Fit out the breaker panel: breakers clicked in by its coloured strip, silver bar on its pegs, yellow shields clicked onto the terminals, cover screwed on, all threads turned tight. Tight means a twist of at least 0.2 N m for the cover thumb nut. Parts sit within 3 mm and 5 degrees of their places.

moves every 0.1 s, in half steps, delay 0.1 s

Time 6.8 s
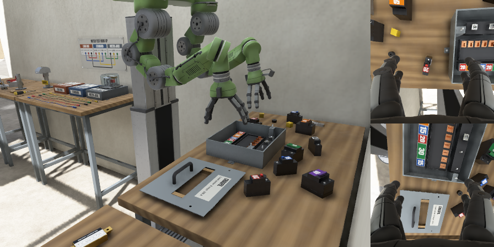C519 R536579492513599505590491458126t518426647i518574647m482574647r482426647e474544535 L589582564523597495442510419126t518574647i518426647m482426647r482574647e525548620

L588488527503466459500e506508494
Re500498500 L594480526500466453500e506512494
L598470523498466450500
L598460523495468445500e508512493
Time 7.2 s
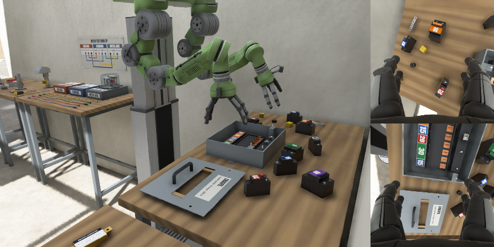C519 R536579492513599505590491458126t518426647i518574647m482574647r482426647e474544535 L609578570552585506469525408126t518574647i518426647m482426647r482574647e527550619

Re500498500 L597448519490470441500e504510495
L595438511486476436500
L587428502482482434500e508514493
Re500496500 L580418490478488432500e508510493
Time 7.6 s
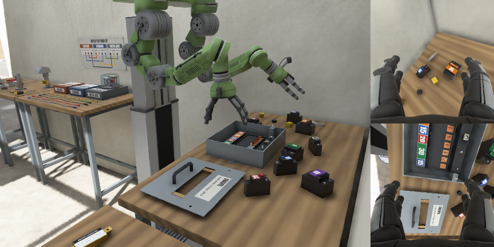C519 R536579492513599505590491458126t518426647i518574647m482574647r482426647e474544535 L632566573581557514501523403126t518574647i518426647m482426647r482574647e529553617

L569414475476498433500
L556410462473508435500e511514491
Re500496500 L546408447470518438500e511510491
L531414431471528443500
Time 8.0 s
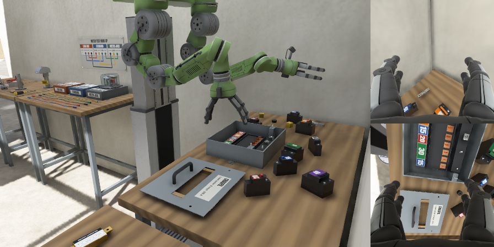C519 R536579492513599505590491458126t518426647i518574647m482574647r482426647e473544535 L647546566599515507507502400126t518574647i518426647m482426647r482574647e532556614

L517422415473538446500e513514487
L502428401477548453500e514506489
L487440392483554464500
L477450386488560472500e520508486
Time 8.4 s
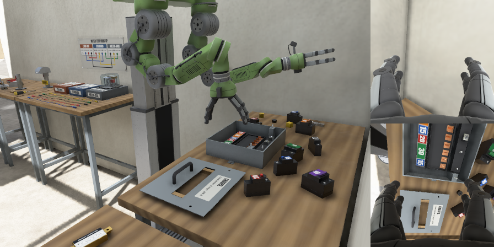C519 R536579492513599505590491458126t518426647i518574647m482574647r482426647e473543536 L650529546595479479475485404126t518574647i518426647m482426647r482574647e535558611

L467460385497562479500e521500485
Re502498499 L459476387505562485500e523498484
L453488393512562493500
Re503510498 L454504402521558499500
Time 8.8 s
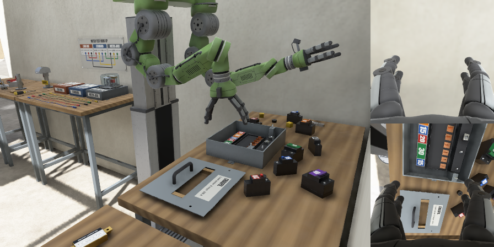C519 R536579492513599505590491458126t518426647i518574647m482574647r482426647e473543536 L643522520574467441435490425126t518574647i518426647m482426647r482574647e539558608

L454518415525552504500
L458534429531546509500
L466548446536538514500
L475558461541532518500
